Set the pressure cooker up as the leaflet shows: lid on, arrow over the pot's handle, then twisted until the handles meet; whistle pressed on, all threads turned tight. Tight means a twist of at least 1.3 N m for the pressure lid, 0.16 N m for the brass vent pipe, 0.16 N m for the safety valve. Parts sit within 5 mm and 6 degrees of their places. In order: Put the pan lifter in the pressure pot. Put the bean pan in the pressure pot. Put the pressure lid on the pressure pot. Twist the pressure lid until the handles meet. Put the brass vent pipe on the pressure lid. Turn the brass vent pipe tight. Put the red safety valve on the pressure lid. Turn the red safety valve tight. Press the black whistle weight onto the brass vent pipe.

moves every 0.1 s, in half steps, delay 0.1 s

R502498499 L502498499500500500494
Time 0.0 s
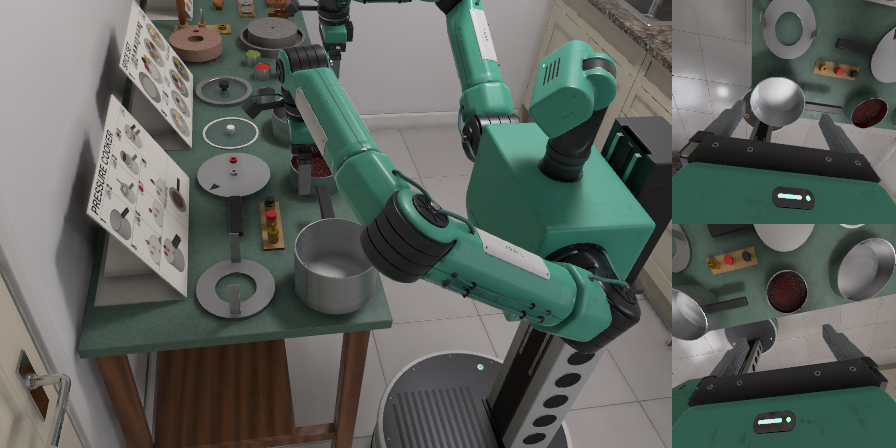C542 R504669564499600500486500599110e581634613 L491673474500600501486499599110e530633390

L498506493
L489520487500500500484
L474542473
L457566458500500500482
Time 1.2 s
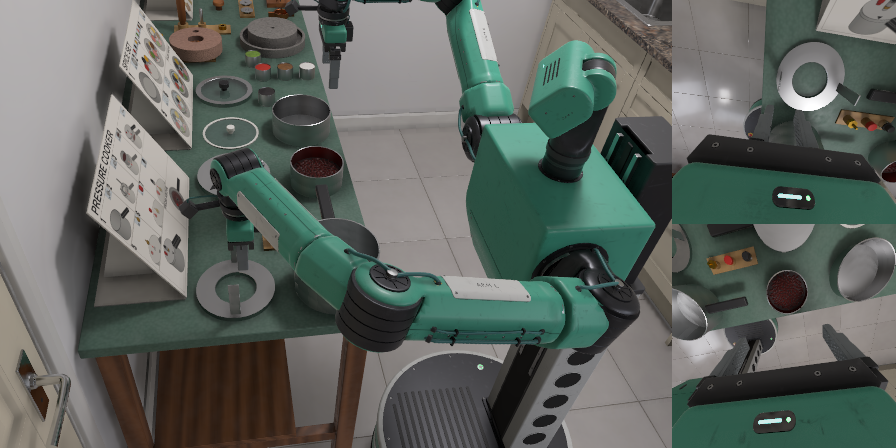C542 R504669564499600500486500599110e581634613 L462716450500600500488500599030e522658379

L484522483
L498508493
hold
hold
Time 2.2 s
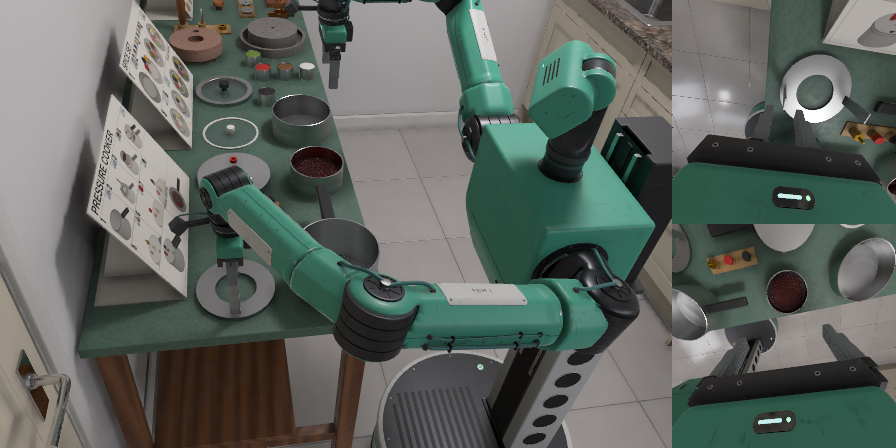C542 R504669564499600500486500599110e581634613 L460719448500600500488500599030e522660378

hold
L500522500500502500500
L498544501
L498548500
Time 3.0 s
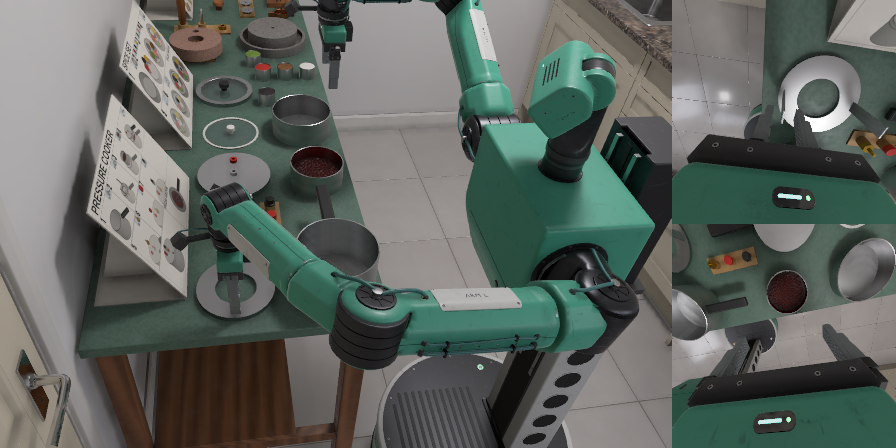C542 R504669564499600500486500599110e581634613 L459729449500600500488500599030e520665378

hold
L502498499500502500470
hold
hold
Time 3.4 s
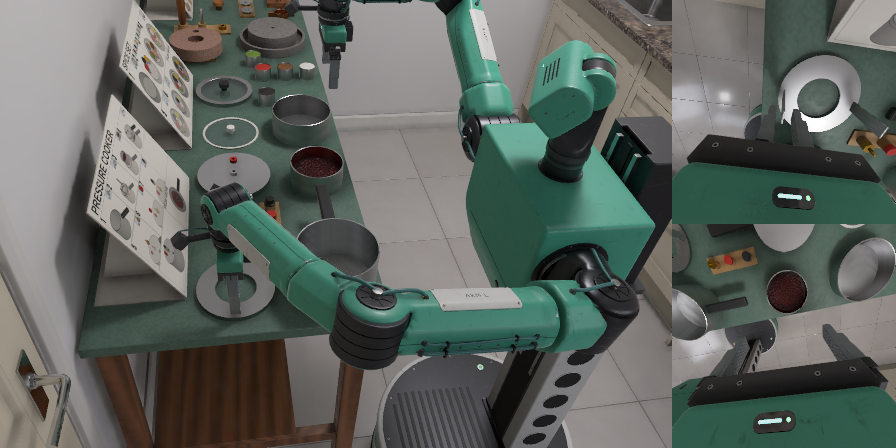C542 R504669564499600500486500599110e581634613 L459729449500600500489500599003e520665378

hold
L502496499
L502482499
L502462499
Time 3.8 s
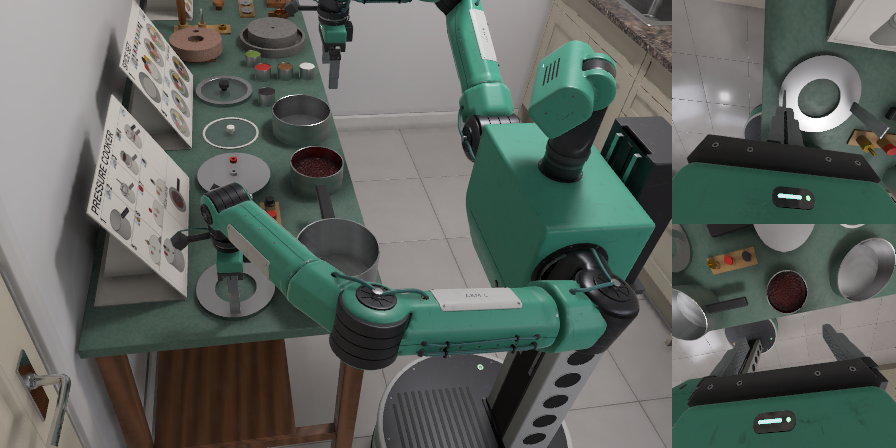C542 R504669564499600500486500599110e581634613 L459728449500600500489500599002e520665378

L504430499502498500500
L506404500502496500500
L519392505502488500500e513444505
L534392513502476500500e517440504
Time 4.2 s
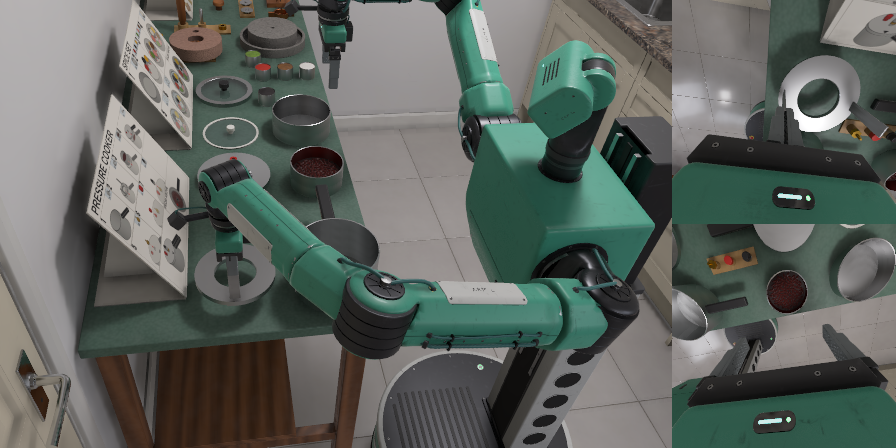C542 R504669564499600500486500599110e581634613 L461710449500600500485500599002e523655379

L559408521502460500500e519444499
L579426528500446500500e525446492
L593440532500438500500e525448492
L600452536502434499500e526450494
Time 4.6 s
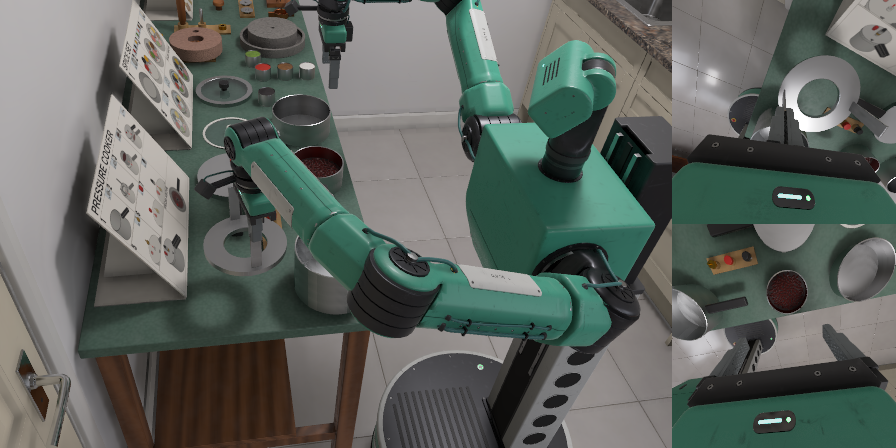C542 R504669564499600500486500599110e581634613 L476694455499600499450500587002e528643377

L606464539502432499500e527448499
L606478539502430500500
L608492540502430500500
L609504540502430499500
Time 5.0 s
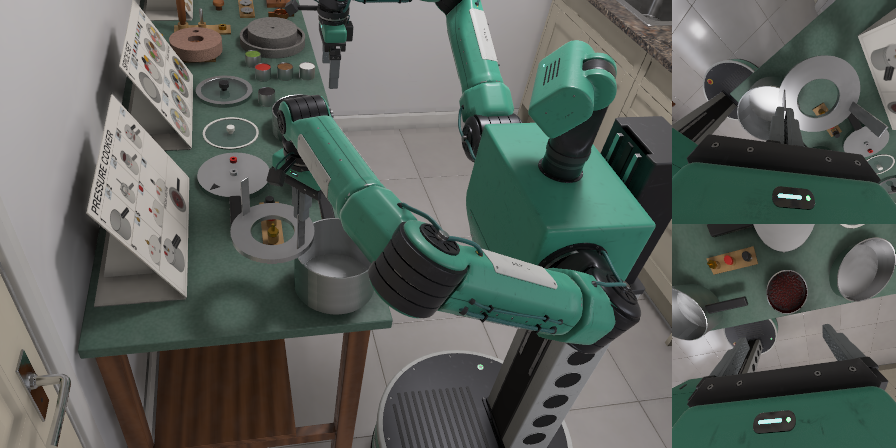C542 R504669564499600500486500599110e581634613 L498689463499600500414500551002e534632377

L608514540502430499500e524454520
L604518539502434500500e526452527
L598516537500438500500e525454531
L585512532500448500500e523462531
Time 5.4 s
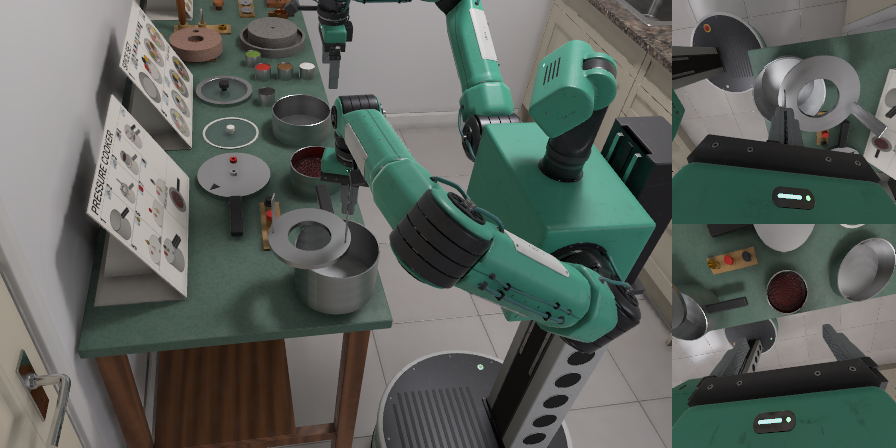C542 R504669564499600500486500599110e581634613 L520693472500600500400500504002e540621382

L559510521502462500500e517472523
L536506511502476500500
L518500502
R503498497 L506498500
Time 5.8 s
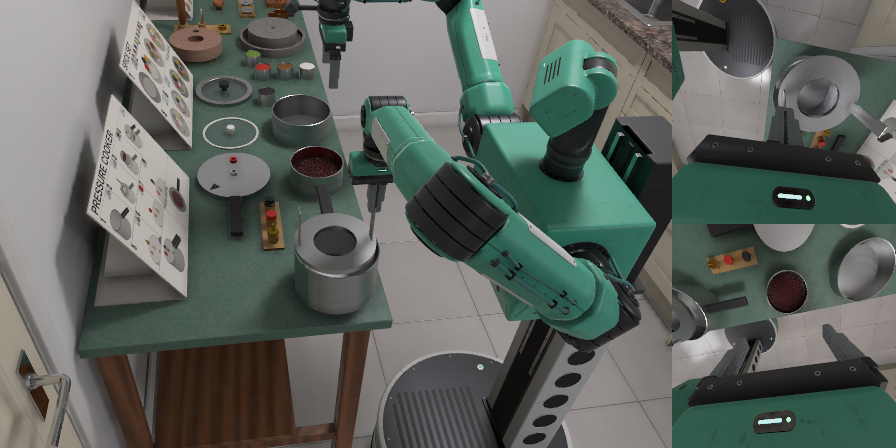C542 R504669564499600500486500599110e581634613 L529694475501600501401501484002e543617385

L502498499500500502500
hold
hold
L506504510500500502500
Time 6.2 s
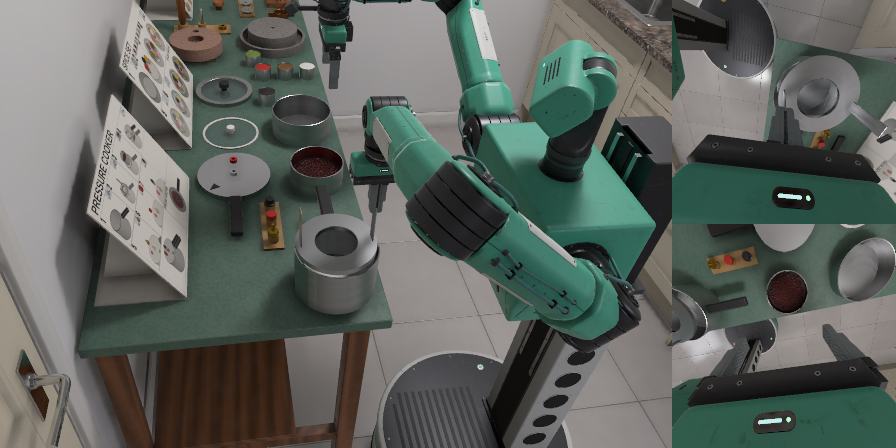C542 R504669564499600500486500599110e581634613 L529694475500600500401500484002e543617386

L507510520500498502500
L507514520
L505514512
L503520503
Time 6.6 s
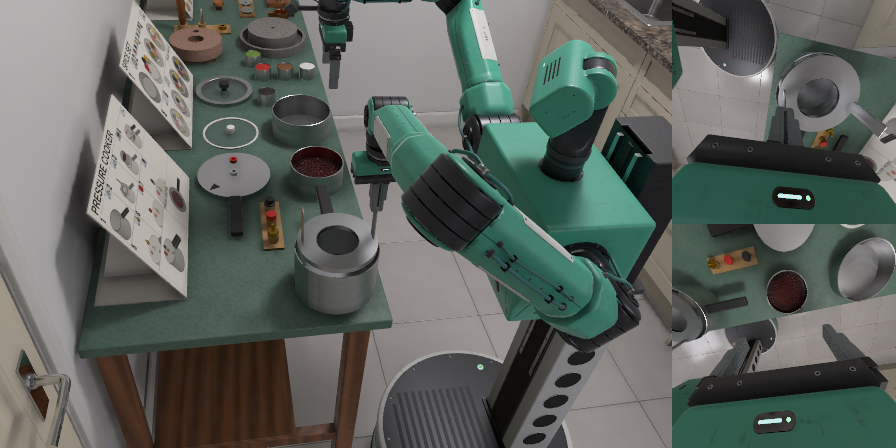C542 R504669564499600500486500599110e581634613 L530698479500600500402500483002e541617390

L502528499
L503544497
L502558499500498502500
L502568499e482520520
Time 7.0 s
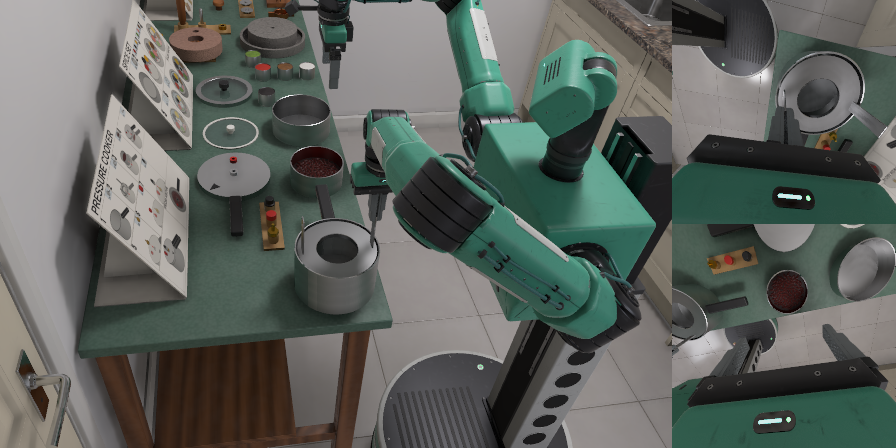C542 R504669564499600500486500599110e581634613 L530707479500600500402500482002e538620392

L502572499e480522522
L503570497e478524521
L503566497e478524521
L503548497e483522516
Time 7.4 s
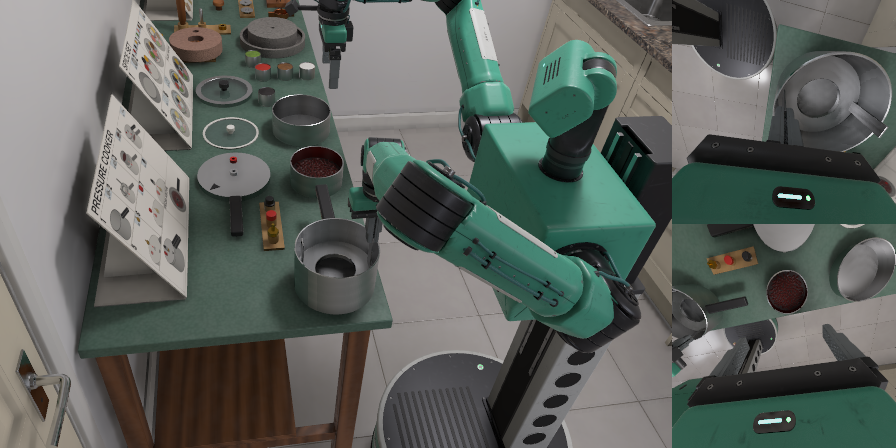C542 R504669564499600500486500599110e581634613 L530723479500600500402500482002e534625397

L502530499e489516512
L502512499e496506507
Le499502504
hold
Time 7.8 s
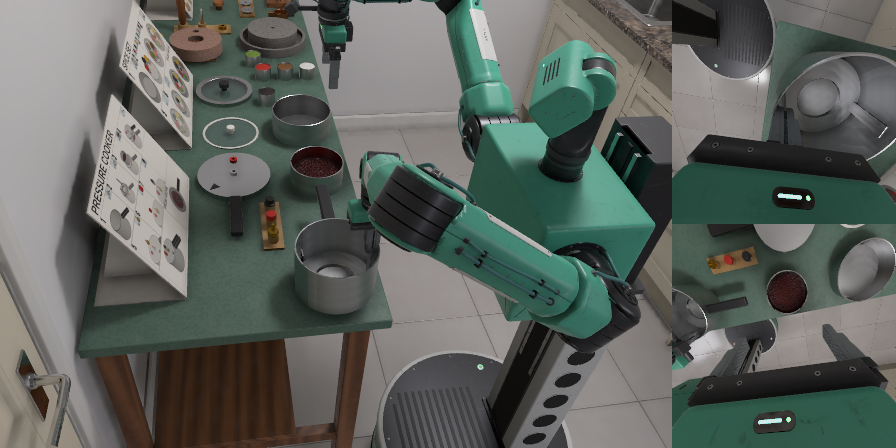C542 R504669564499600500486500599110e581634613 L531727479500600500402500482002e533627398

hold
L500500498
hold
L502500499
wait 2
L502500499500502498510
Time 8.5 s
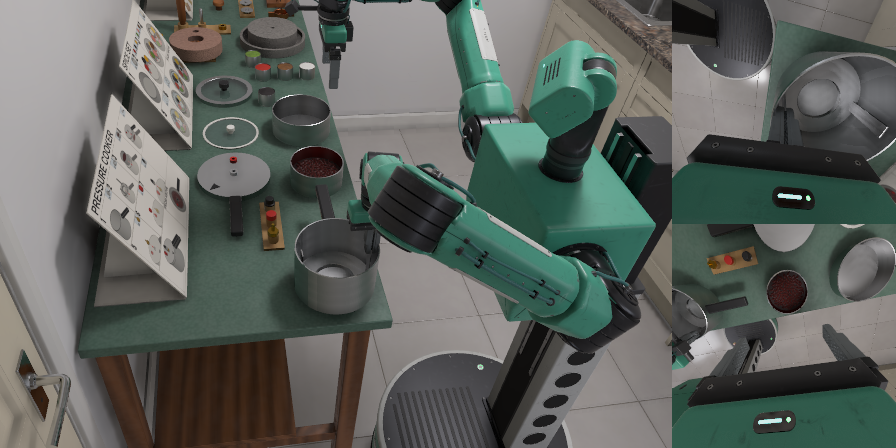C542 R504669564499600500486500599110e581634613 L530728479499600500402499482002e533627398

L502500499500502498505
L504500499500500500500
hold
L502498499
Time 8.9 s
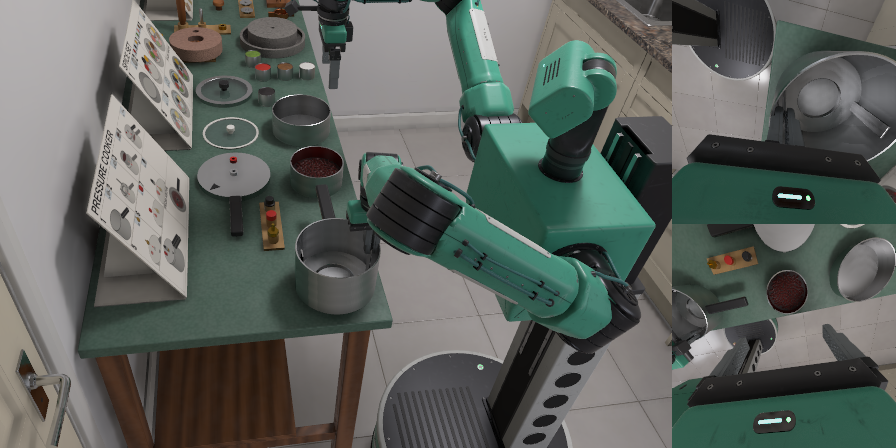C542 R504669564499600500486500599110e581634613 L530728480500600501402500482004e532628398

hold
hold
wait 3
R504498501500502500500
R505500505500504500500
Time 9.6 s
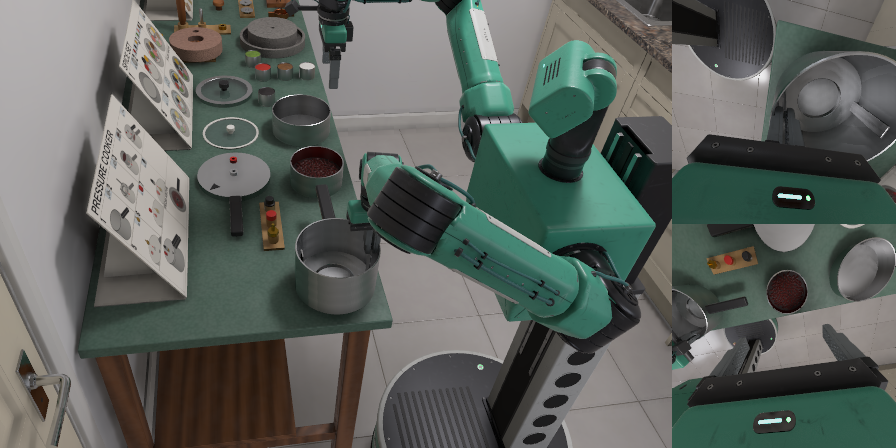C542 R504669564499600500487500599110e581634613 L530728479500600500402500482004e532628398

R508500510500508502500
R511502515500512502500e513506505
R513504522500514500500e517506506
R514506524500518500500e518510509
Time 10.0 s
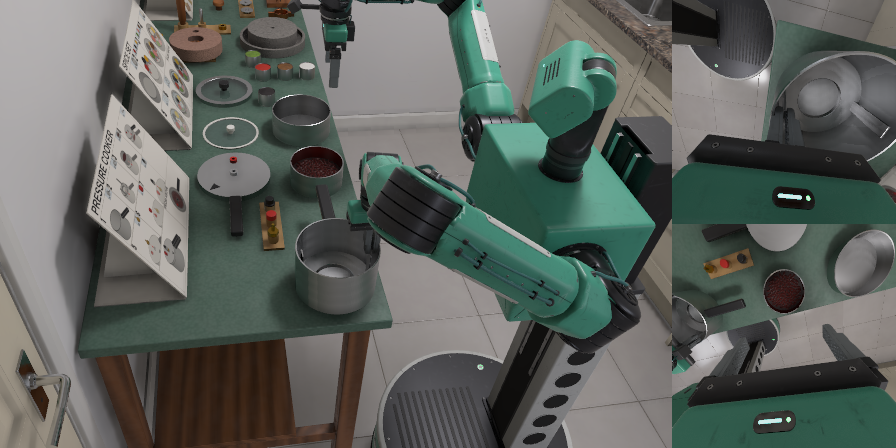C542 R506670568499600499495500600110e584636615 L530728480500600500402500482004e532628398

R516510527500520500500e520516511
R517512531500524502500e523520514
R516514533498526501500e523526516
R519518532498526500500e523526516
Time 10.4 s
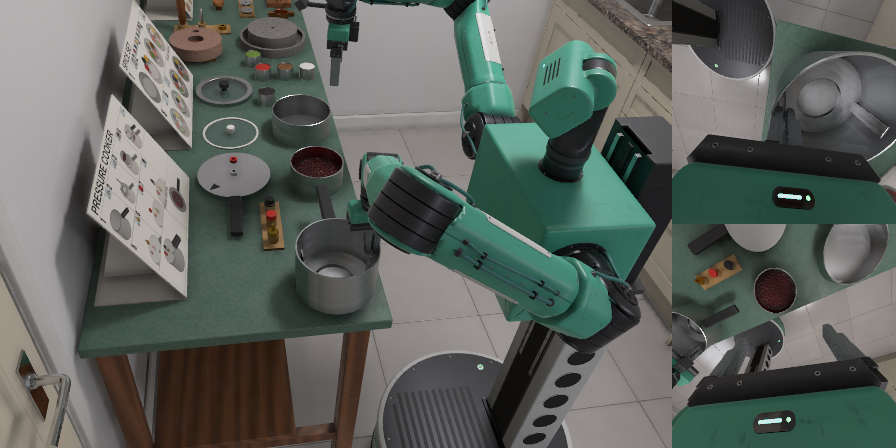C542 R509673574498600498512502599110e589641618 L530728480500600501402500482004e532628398

R521524530498528500500e523530514
R521524530498530500500e523534516
R520528528496530499500e521538516
R518532525497530497500e516542517
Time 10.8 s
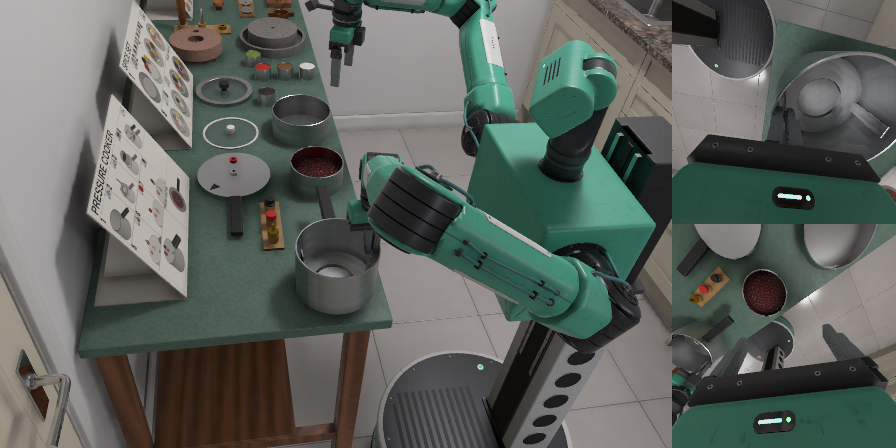C542 R513679581498600496533504594110e595648621 L530728479500600501402500482004e532628398

R517536521497530497500e514544516
R514536516497530497500e511546515
R514538510497530497500e507550514
R511538505495528497500e501550513
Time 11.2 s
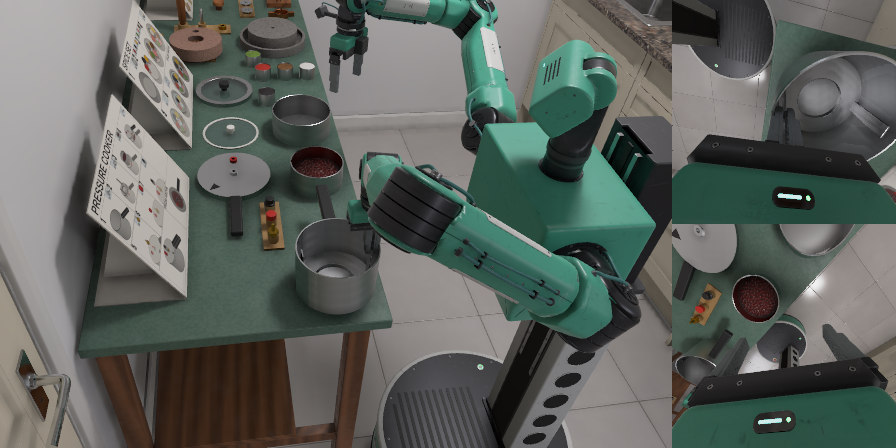C542 R515687585498600493554507584110e598658625 L530728480500600501402500482004e532628398

R508538500497526495500e495548511
R505538495497524495500e487550509
R501538488497524495500e482550508
R498534483499522496500e480546507
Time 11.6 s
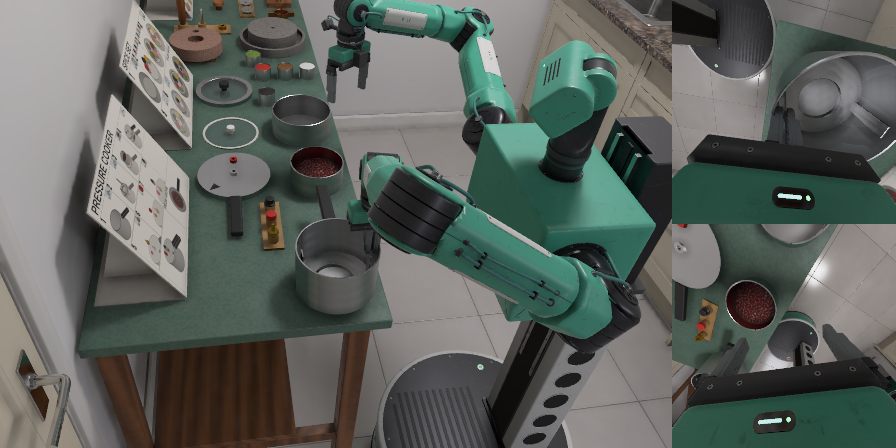C542 R516696585500599490569507572110e597668627 L530728479500600501402500482004e532628398

R497532481501522496500e476546506
R497528479500520498500e475538502
R494524476500518498500e473532501
R494522474503518497500e469528500
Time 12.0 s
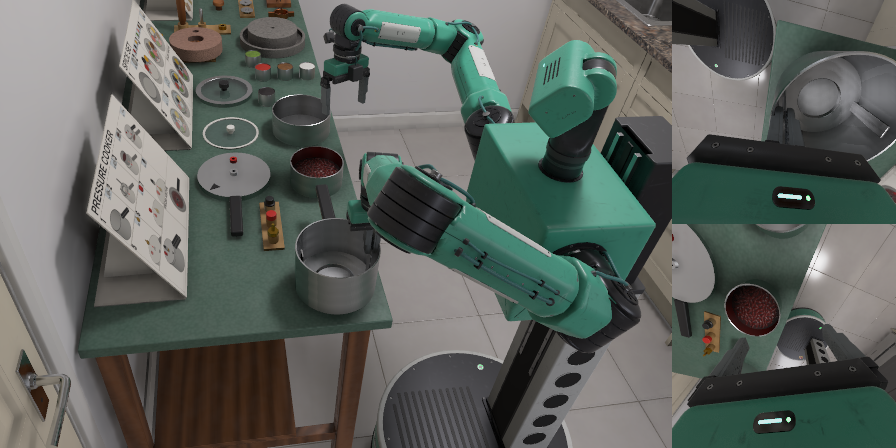C542 R514703581501599490579505560110e592677627 L530728480500600500402500482004e532628398

R492518473503516497500e467520500
R492516473504514499500e469518500
R492512475504512499500e469514498
R494508476504512499500e469510498
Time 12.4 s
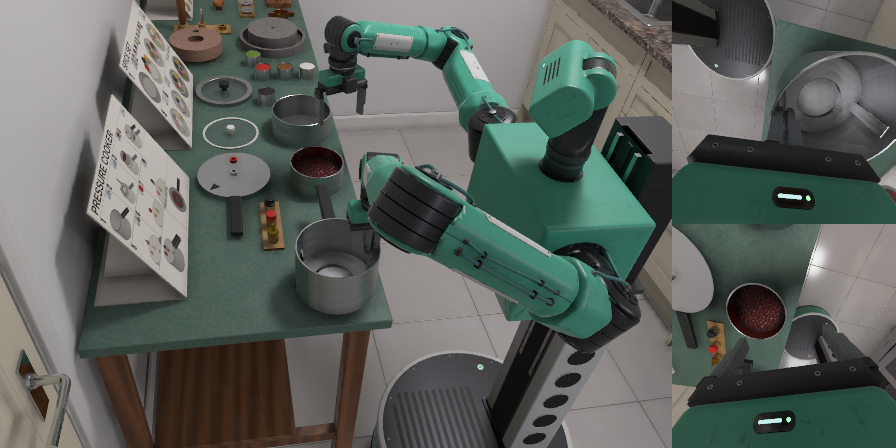C542 R512707575502600492586502551110e586680627 L530728479500600500402500482004e532628398

R493506478506512501500e472506495
R495504480506510501500
R497502481506510501500
R496502483506508501500
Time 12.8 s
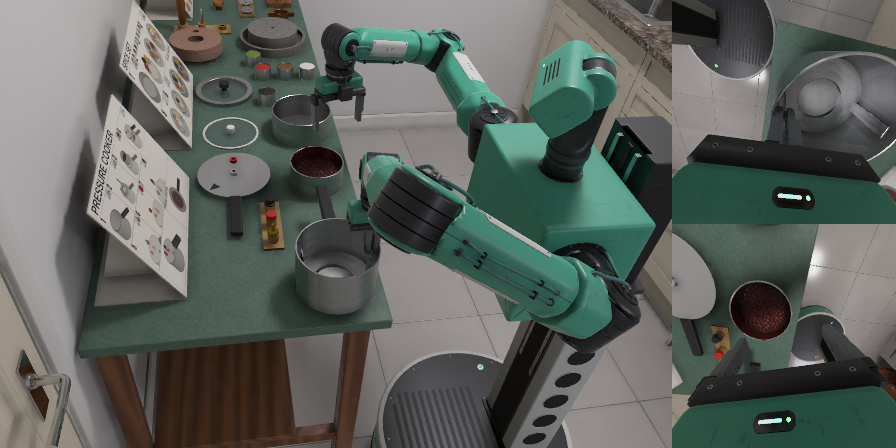C542 R510708571501600496590501544110e580682626 L530728479500600500402500482004e532628398

R498500485504506501500
R497500487504506501500
R498498491504506501500
R500498494e492496498
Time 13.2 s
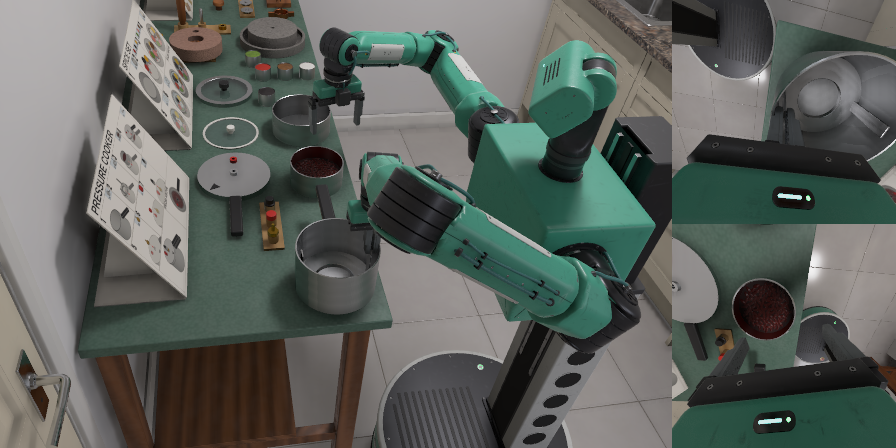C542 R509709569500600499592500540110e577682626 L530728479500600500402500482004e532628398

R501498494502502500500e494496499
Re496500499
hold
hold
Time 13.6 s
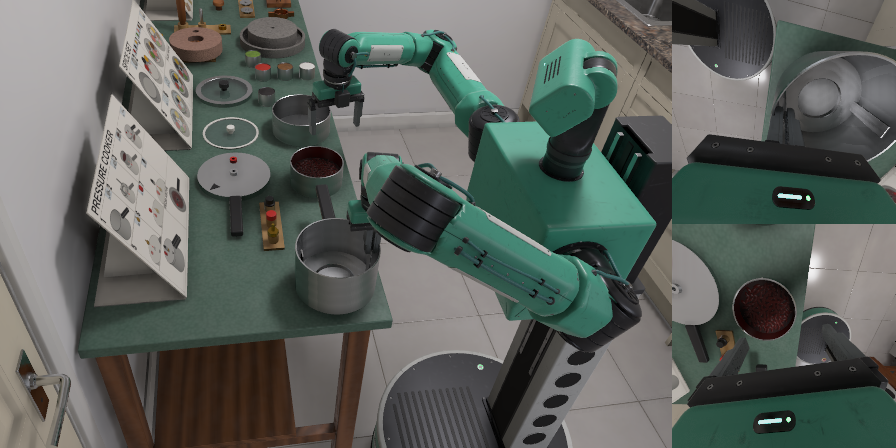C542 R509709568500600500592500539110e576682626 L530728479500600500402500482004e532628398

hold
hold
hold
R505494497
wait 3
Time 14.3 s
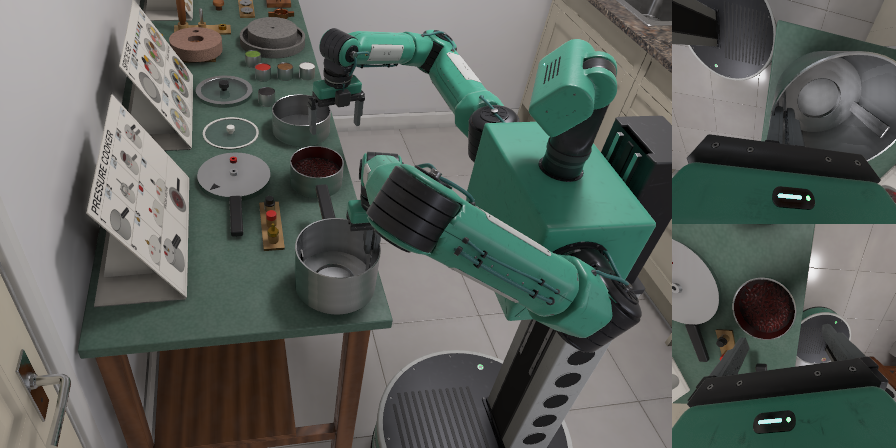C542 R509708568500600500592500539110e576682626 L530728479500600500402500482004e532627398

R506512501500500500487 L502484499
R511528505500500500462 L503464497
R518542511 L503432497
R521552514500500500472 L504406493
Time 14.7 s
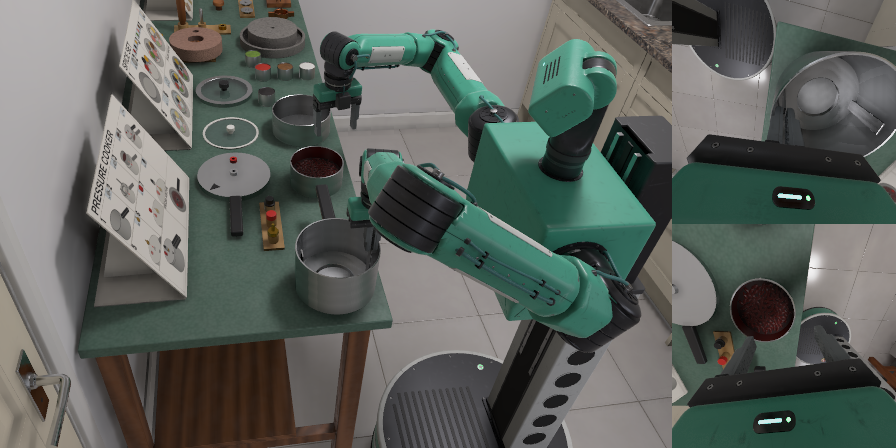C542 R510713569500600500592500539072e581681626 L530723479500600500402500482004e534625395

R521556514 L507394471
R519556513500500502484 L511400447e544464433
R516546510 L517422418
R515532508 L522444396
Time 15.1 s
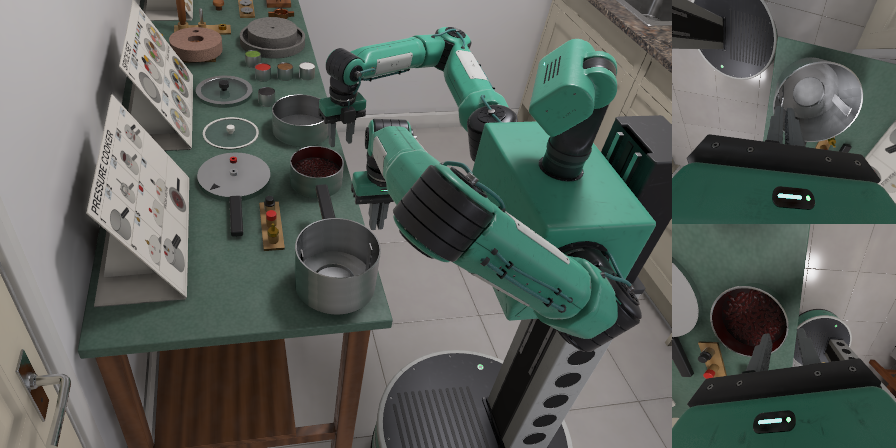C542 R514725573500600500592500539035e589679627 L532702471499600501402500482004e544617380

R507516504 L523464384
L524474382e557510389
R502498499 L524476382e565516389
L526476383e569524390
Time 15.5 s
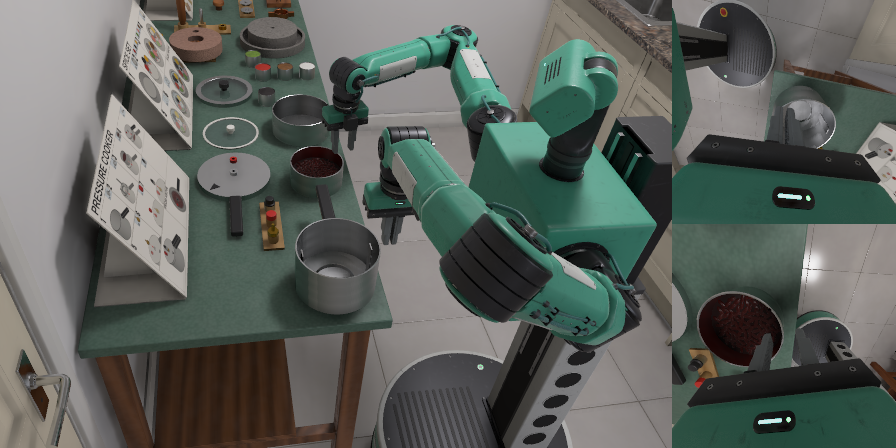C542 R515729573500600500592500539035e591679628 L536694447499600501402499482004e556619354

L526478381499500498500e575534391
L525478378e582542395
L523478378e587550400
L524478380e589556409
